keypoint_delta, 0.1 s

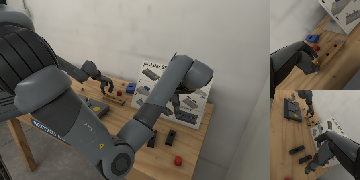R 155 416 598, 1 100 0, -32 0 95, 96, tips 17 -13 122, 29 106 123, 6 107 125, -18 107 121. L -173 579 1006, 0 100 1, -71 0 -71, 27, tips 16 -25 123, 25 -68 125, 6 -69 124, -13 -40 66. Base. Camera 637, 1 49 87, 100 -2 0

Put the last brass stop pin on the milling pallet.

R500500500r500500500 L499514500500500499500500499t500500500i500499500m500500500r500500500 B500500500
